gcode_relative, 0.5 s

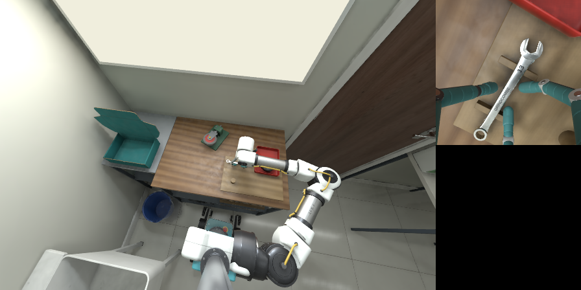R 504 -44 33, 6 0 -100, -100 -3 -6, 34, tips 0 -23 199, 20 12 200, -20 12 199. Camera 107 9 970, 47 11 -87, 23 -97 0

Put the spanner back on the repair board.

G91 G1 X0.3 Y0.8 Z77.6 A0.0 B0.0 C0.0 S60.0
M100 (thumb) 0.0 -11.6 0.1
M100 (index) 10.2 5.8 0.0
M100 (middle) -10.2 5.5 0.0
